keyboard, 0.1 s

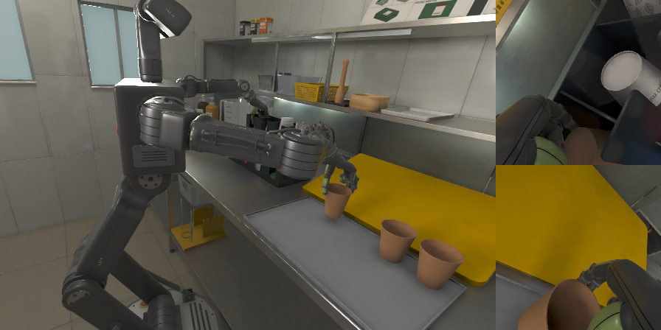R 334 383 809, 5 99 -16, 96 0 29, 84, tips 15 -3 124, 24 96 125, 6 96 125, -10 40 63, -21 40 57. L 86 299 1471, 1 99 17, -99 3 -11, 38, tips 16 -11 124, 15 -83 126, 6 -43 70, -10 -40 63, -21 -39 57. Base. Camera 512, 2 36 93, 100 -6 0

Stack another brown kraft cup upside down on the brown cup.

R> a5 r18 s2 i1 e1 j1 x16 L> r1 z11 thumb 0 2 0 index 0 -2 0 ring 0 0 2
